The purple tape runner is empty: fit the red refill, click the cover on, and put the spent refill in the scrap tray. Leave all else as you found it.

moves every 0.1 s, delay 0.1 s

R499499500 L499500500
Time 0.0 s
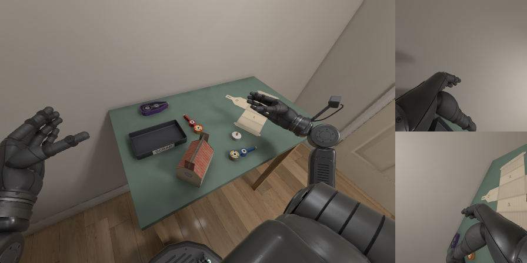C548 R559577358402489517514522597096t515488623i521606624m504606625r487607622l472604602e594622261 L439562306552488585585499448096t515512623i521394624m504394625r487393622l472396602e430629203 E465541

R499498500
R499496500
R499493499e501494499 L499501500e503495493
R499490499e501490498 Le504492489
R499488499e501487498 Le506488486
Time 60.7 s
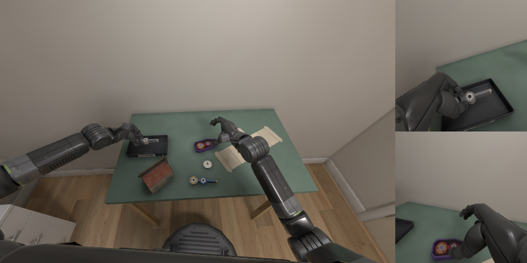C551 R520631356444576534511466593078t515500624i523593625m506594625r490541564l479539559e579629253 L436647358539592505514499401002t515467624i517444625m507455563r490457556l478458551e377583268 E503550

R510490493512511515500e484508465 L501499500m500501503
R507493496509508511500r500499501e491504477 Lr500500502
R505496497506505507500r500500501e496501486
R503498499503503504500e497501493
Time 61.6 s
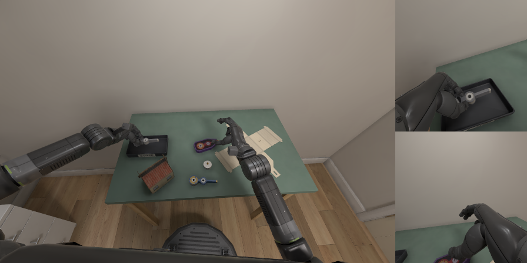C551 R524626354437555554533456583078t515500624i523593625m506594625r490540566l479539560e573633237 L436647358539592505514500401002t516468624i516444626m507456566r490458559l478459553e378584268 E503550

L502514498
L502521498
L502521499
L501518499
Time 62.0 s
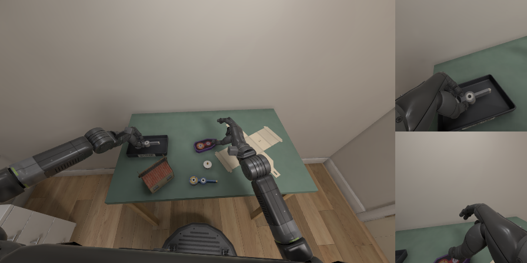C551 R524626354437556554533456584078t515500624i523593625m506594625r490540566l479539560e573633237 L436653357538592505513500401002t516468624i516444626m507456566r490458559l478459553e379586268 E503550

L501513499
L501507500
L501502500
hold
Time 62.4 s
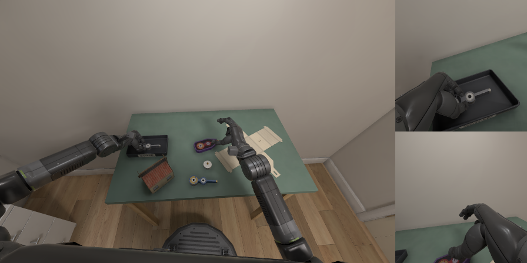C551 R524626354437556554533456584078t515500624i523593625m506594625r490540566l479539560e573633237 L436658357538592505513500401003t516468624i516444626m507456566r490458559l478459553e380589268 E503550

hold
Lt500497499i500502499
L501498500t500501500i500501500
Li500499500
L501496500t500502500i500498500
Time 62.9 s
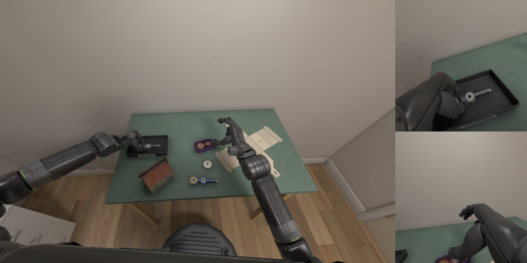C551 R524626354437556554533456584078t515500624i523593625m506594625r490540566l479539560e573633237 L436658357538592505513500401003t515468624i516444626m507456566r490458559l478459553e380589268 E503550

L500491500t500502500i500497500
L500483500t500503500i499497500
L501472499502499499500t500507500i499490500m500500502r500500502l500500502
L501464496504497497500t500504500m500502504r500501504l500500503e489484491
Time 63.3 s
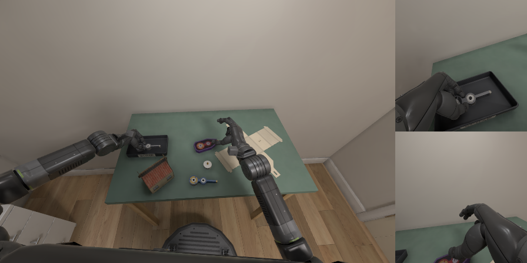C551 R524626354437556554533456584078t515500624i523593625m506594625r490540566l479539560e573633237 L436655357538592505513500401007t515471624i516441626m507456566r490458559l478459553e379587268 E503550

L500462490511491493500t500501500m500502504r500501504l500500503e486487478
L500464485517485489500m500501503r500502503
L502470481521483487500m500500502r500501503l500500502
L503474482522483488500m500500502
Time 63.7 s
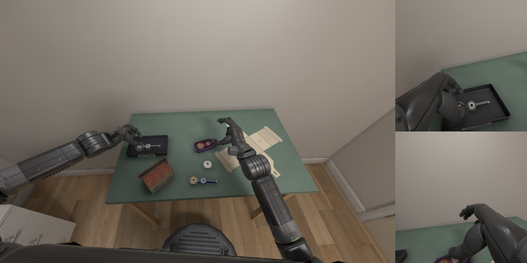C551 R524626354437556554533456584078t515500624i523593625m506594625r490540566l479539560e573633237 L436641355544587521524511404014t515474624i515432626m507458571r490459564l478459556e375583260 E503550

L503480484521484490500m500499502
L503484486519485492500l501501502
L502488488517487493500
L501491490514489495500m499499501l500501501
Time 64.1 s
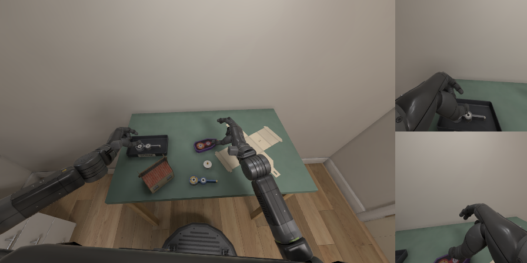C551 R524626354437555554533456584078t515500624i523593625m506594625r490540566l479539560e573633237 L437632350547570553546532417014t515474624i515432626m507457573r490460566l478460558e377593244 E503550

L501494493510492497500
L501496496507494498500
hold
L501500500
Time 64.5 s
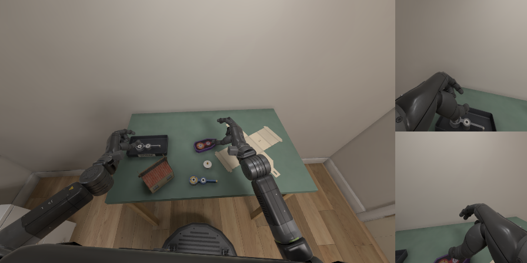C551 R524626354437555554533456583078t515500624i523593625m506594625r490540566l479539560e573633237 L437628347544559568557541429015t515474624i515432626m506457574r490460566l478461559e384604234 E503550

hold
hold
hold
hold
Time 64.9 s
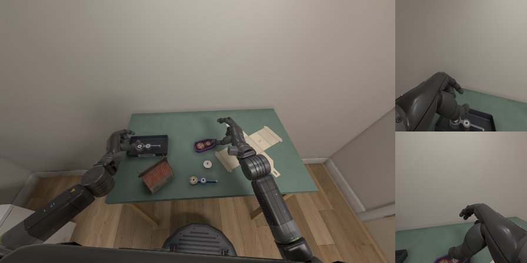C551 R524626354437556554533456584078t515500624i523593625m506594625r490540566l479539560e573633237 L437628347543558569558541430015t515474624i515432626m506457574r490460566l478461559e385605233 E503550

hold
L501500501
hold
hold
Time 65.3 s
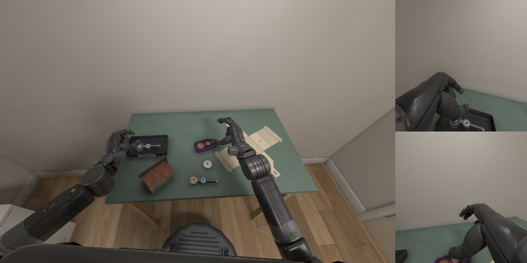C551 R524626354437555554533456584078t515500624i523593625m506594625r490540566l479539560e573633237 L437628347543558569558541430015t515474624i515432626m506457574r490460566l478461559e385605233 E503550

hold
hold
hold
hold
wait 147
done
